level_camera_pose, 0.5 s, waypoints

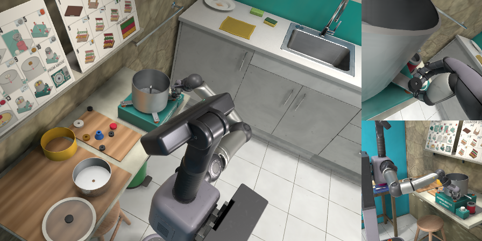R 114 899 986, -20 98 -2, -16 -1 99, 15, tips 4 26 103, 23 53 106, 5 53 105, -8 36 47. Base. Camera 1020, 12 74 67, 99 -16 0
R529725497480598498484499599015t500500500i500500500m500500500r500500500 B500500500

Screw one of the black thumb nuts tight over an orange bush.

R529713491481598497482500598043t507486502i498513500m500515500r500498505
